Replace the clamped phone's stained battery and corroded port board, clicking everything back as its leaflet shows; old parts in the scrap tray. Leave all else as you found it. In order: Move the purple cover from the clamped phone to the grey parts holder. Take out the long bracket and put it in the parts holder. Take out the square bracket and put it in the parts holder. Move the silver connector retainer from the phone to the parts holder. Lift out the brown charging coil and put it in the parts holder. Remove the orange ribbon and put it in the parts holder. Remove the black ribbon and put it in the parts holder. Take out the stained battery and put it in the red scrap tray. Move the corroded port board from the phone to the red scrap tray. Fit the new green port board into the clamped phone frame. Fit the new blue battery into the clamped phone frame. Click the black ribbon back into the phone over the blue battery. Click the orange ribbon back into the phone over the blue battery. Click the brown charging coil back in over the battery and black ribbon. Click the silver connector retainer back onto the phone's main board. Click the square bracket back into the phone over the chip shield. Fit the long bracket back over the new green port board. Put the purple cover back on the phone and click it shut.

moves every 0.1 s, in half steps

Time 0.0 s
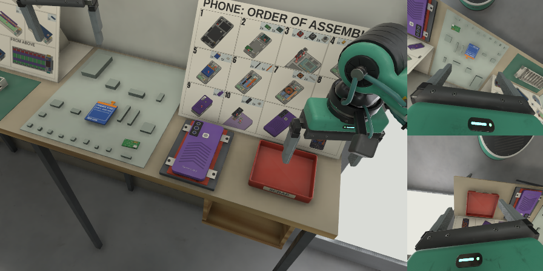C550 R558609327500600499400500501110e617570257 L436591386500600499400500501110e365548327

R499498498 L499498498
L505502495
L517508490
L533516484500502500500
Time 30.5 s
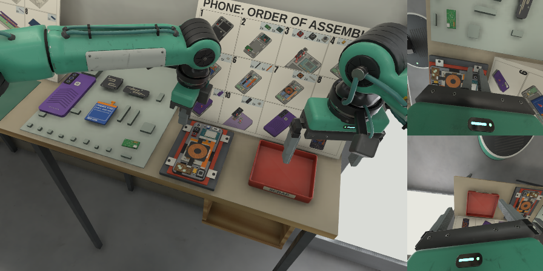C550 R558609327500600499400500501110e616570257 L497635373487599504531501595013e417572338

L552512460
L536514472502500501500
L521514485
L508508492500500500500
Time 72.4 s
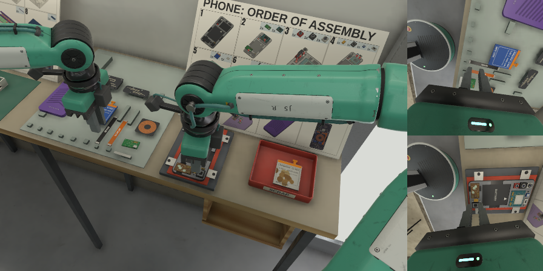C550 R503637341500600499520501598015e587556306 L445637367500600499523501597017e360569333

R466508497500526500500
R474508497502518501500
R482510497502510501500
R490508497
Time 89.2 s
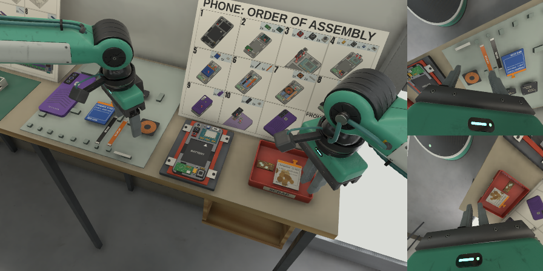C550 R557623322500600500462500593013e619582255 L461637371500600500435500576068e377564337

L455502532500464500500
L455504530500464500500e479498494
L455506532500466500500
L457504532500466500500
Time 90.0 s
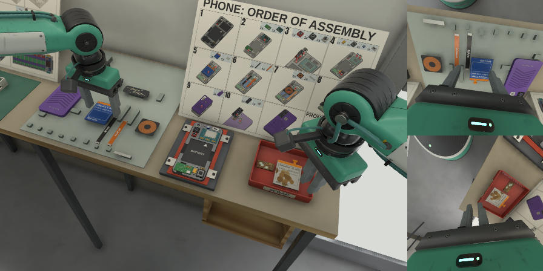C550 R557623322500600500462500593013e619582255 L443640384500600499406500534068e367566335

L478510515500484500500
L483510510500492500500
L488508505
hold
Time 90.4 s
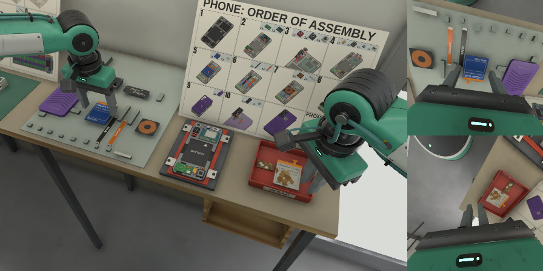C550 R557623322500600500462500593013e619582255 L440642387500600499404500529068e365567335

Le506498502
L499498498
hold
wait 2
L500506500
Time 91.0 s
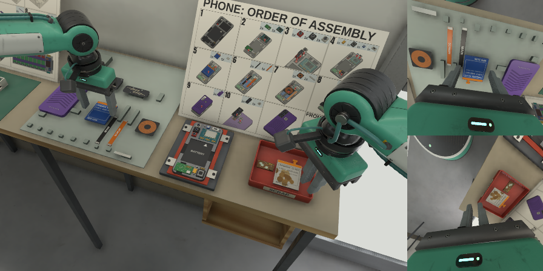C550 R557623322500600500462500593013e619582255 L440642387500600499404500529068e366567335

L502512501
L501512498
L499508498
L499506498
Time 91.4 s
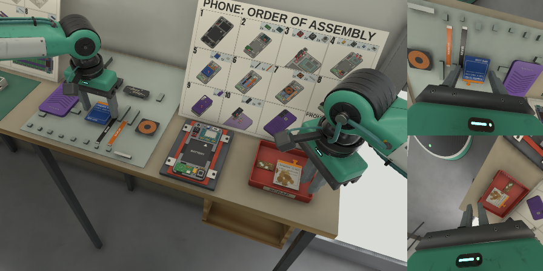C550 R557623322500600500462500593013e619582255 L440645387500600499404500529068e366568335

hold
L499500498
L499498498502500501460
L499498498502500501460
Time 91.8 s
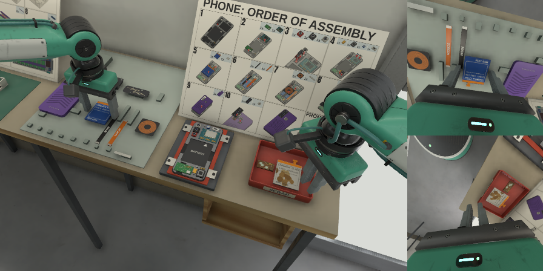C550 R557623322500600500462500593013e619582255 L440646387499600499404500529065e366568335

L497498497501500498460
L496500499501500498490
L498498499500500500490
L499498498500500500490
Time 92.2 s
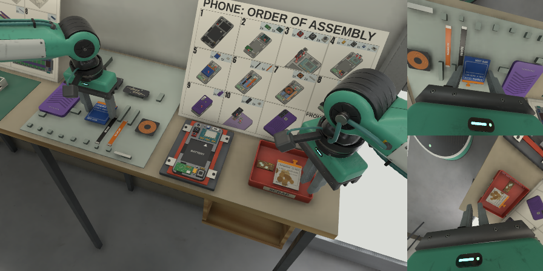C550 R557623322500600500462500593013e619582255 L440646387500600500404500529057e366569335

hold
hold
hold
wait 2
L498492499
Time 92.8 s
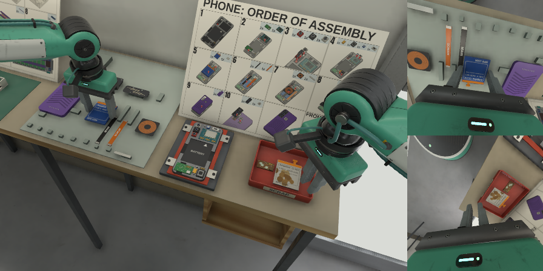C550 R557623322500600500462500593013e619582255 L440646387500600500404500529057e366569335

L501484498
L510474492
L525470484e520480501
L548472473
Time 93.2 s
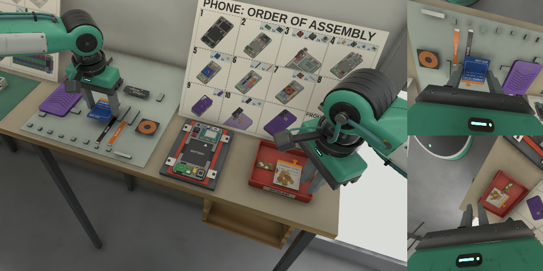C550 R557623322500600500462500593013e619582255 L444640385500600500404500529057e367566335

L567474464
L581480457
L589484453e567490511
L593488452e572488508
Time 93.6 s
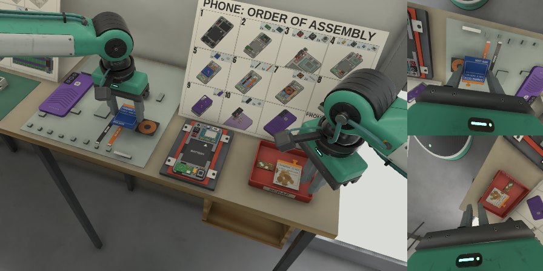C550 R557623322500600499462501593013e619582255 L463637376500600500404500529057e379563337

L594490450e577492507
L594496450e577498505
L593498452e580502504
L594500450e582504501
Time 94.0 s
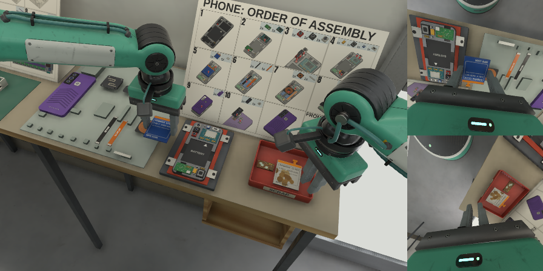C550 R557623322500600500462500593013e619582255 L484636365500600500404500529057e395561338

L591504451e583506497
L579508457e575512497
L565510465e563512496
L543512476
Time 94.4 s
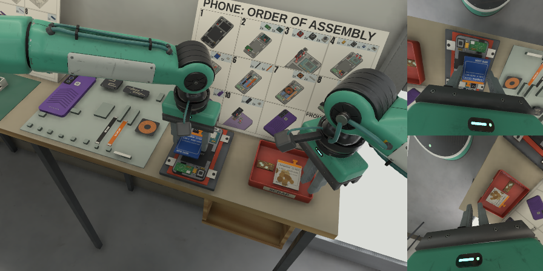C550 R557623322500600500462500593013e619582255 L501638357500600500404500529057e411562337

L525510484
L510506492
L503504497
hold
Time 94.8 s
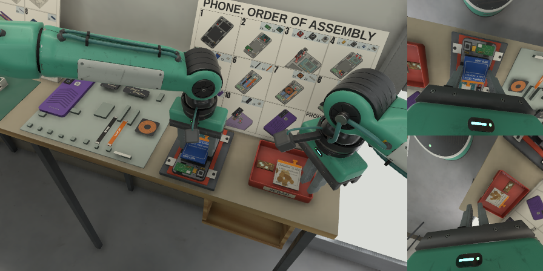C550 R557623322500600500462501593013e619582255 L503640356500600500404500529057e415564337

L499500498
hold
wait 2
L498502499500502500500
L500508500499504502500
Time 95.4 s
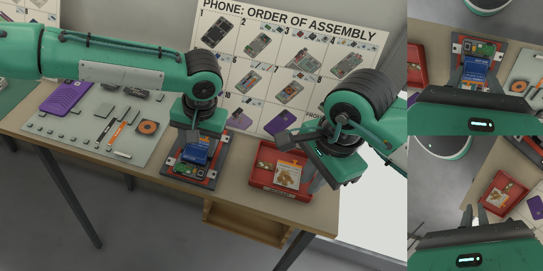C550 R557623322500600500462500593013e619582255 L504641356500600500405500530057e415564337

L501510498
L501508498500502500500
L498504499
L498504499
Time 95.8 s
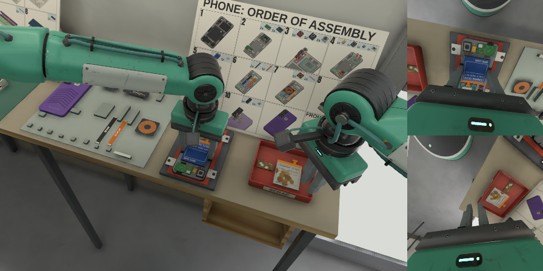C550 R557623322500600500462500593013e619582255 L504643356499600499405499531057e416566337

L499506498
L499508498
L499514498
L499520498
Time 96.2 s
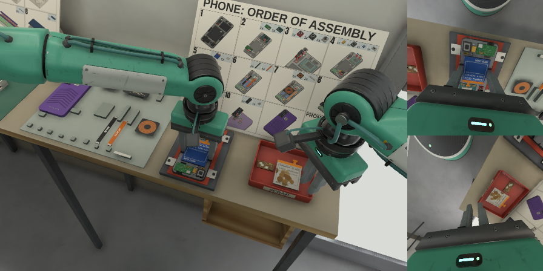C550 R557623322500600500462500593013e619581255 L504644356499600500405499531057e416566337

L499520498
L499520498
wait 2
L499512498
L499504498
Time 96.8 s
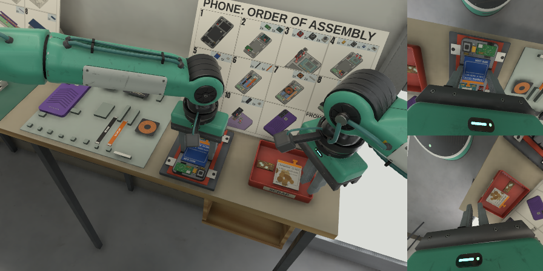C550 R557623322500600500462500593013e619582255 L504644356499600500405499531057e416566337

L499502498
L499500498501500498510
L499498498501500498506
hold
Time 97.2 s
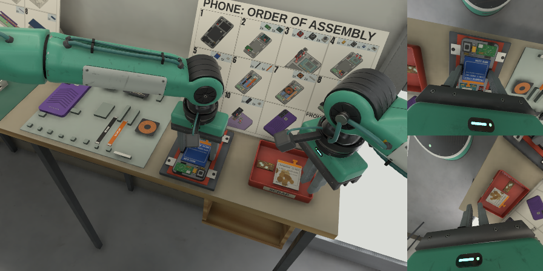C550 R557623323500600500462500593013e619582255 L504644356499600500405499531063e416566337

hold
hold
L499490498
L496482499e503490497
L485476502e492486498
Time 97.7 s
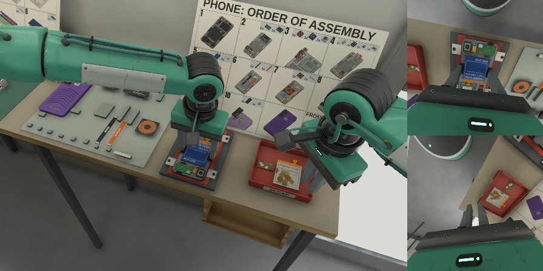C550 R557623322500600500462500593013e619582255 L504642356500600500405500531063e415565337

L472474505500500500460e479486501
L454476511500500500460e462490505
L435482518500500500460e445490504
L420488523500500500481e433492505
